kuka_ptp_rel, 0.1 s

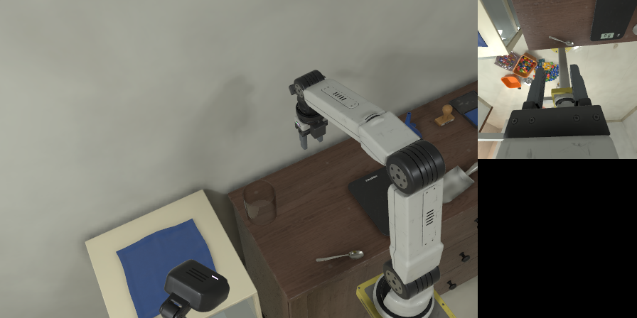R joints -3 5 102 0 74 1, 498 19 410, -1 -1 -100, 4 -100 1, 34. Camera -254 447 1454, 59 -18 -78, -42 -90 -11

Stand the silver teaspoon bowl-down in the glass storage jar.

PTP_REL {A1 -1.01, A2 0.48, A3 3.68, A4 -1.58, A5 -2.88, A6 -2.93}
